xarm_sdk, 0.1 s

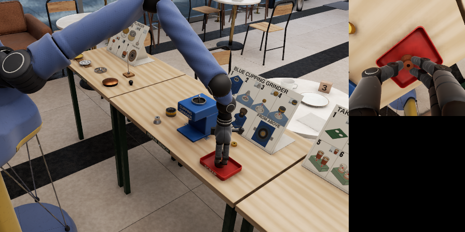R 312 -966 822, -3 -2 -100, -95 -31 4, 15, tips 0 -19 176, 15 19 178, -15 17 177. Base. Camera -725 -1130 1683, 79 29 -53, 36 -93 2
arm.set_servo_cartesian([312.1, -966.3, 821.9, 177.8, -0.3, -72.1])
arm.set_gripper_position(82)
arm.move_thumb(0.0, -18.7, 176.0)
arm.move_index(15.2, 19.5, 178.1)
arm.move_middle(-15.2, 17.4, 177.3)
base.move(0.0, 0.0, 0.0)

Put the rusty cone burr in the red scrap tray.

arm.set_servo_cartesian([312.1, -966.5, 822.2, 177.8, -0.4, -72.1])
arm.set_gripper_position(89)
arm.move_thumb(0.0, -20.3, 176.1)
arm.move_index(15.2, 21.0, 178.1)
arm.move_middle(-15.2, 18.9, 177.3)
base.move(0.0, 0.2, 0.0)
